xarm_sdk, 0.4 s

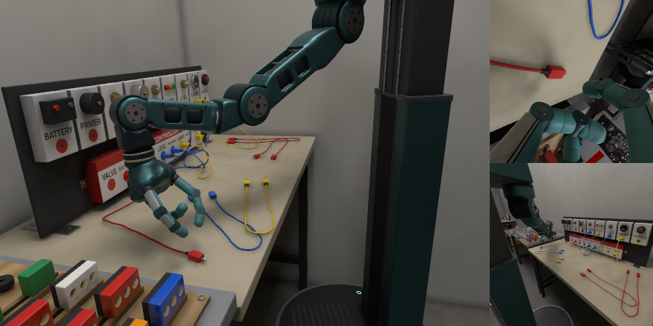R 445 377 64, -59 38 -71, -59 39 71, 33, tips 0 27 114, 21 12 153, -20 12 152. Base. Camera 312 963 372, 3 -95 -30, -100 -1 -5
arm.set_servo_cartesian([445.3, 377.1, 64.1, 135.1, -0.2, -123.3])
arm.set_gripper_position(191)
arm.move_thumb(0.0, 27.3, 113.9)
arm.move_index(20.7, 12.0, 152.5)
arm.move_middle(-20.4, 11.8, 152.5)
base.move(0.0, 0.0, 0.0)

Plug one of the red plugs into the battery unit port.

arm.set_servo_cartesian([444.9, 376.7, 38.4, 135.1, 0.0, -123.0])
arm.move_thumb(0.0, 27.2, 113.1)
arm.move_index(20.3, 12.0, 152.0)
arm.move_middle(-21.3, 11.9, 151.9)
